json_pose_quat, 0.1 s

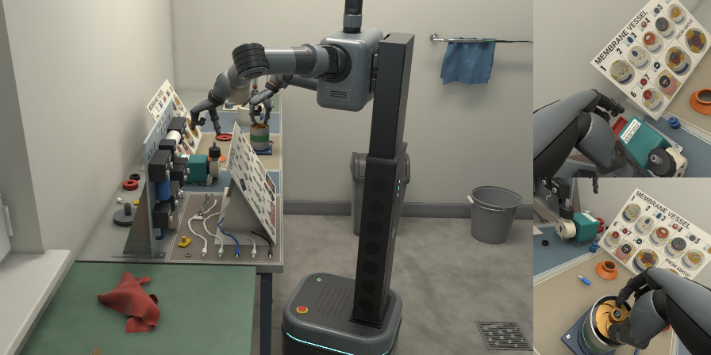R 465 -181 137, -10 13 -99, 84 54 -2, 17, tips 17 23 124, 26 69 125, 6 44 75, -13 40 67. L 531 200 210, 1 -1 -100, -100 0 -1, 67, tips 17 10 123, 29 -102 125, 6 -44 75, -13 -40 66. Base. Camera -447 2035 949, 34 -85 -41, -93 -37 1
{"right": {"position": [0.465, -0.181, 0.137], "rotation": [0.076, -0.478, -0.875, -0.030], "gripper": 0.017, "thumb": [0.017, 0.023, 0.124], "index": [0.026, 0.069, 0.125], "middle": [0.006, 0.044, 0.075], "ring": [-0.013, 0.040, 0.067]}, "left": {"position": [0.531, 0.200, 0.210], "rotation": [0.000, 0.708, -0.706, 0.006], "gripper": 0.067, "thumb": [0.017, 0.010, 0.123], "index": [0.029, -0.102, 0.125], "middle": [0.006, -0.044, 0.075], "ring": [-0.013, -0.040, 0.066]}, "base": [0.000, 0.000, 0.000]}

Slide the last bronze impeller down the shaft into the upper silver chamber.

{"right": {"position": [0.466, -0.181, 0.130], "rotation": [0.076, -0.478, -0.874, -0.032], "thumb": [0.017, 0.023, 0.123], "ring": [-0.013, 0.040, 0.066]}, "left": {"index": [0.029, -0.103, 0.125], "middle": [0.006, -0.044, 0.074]}}
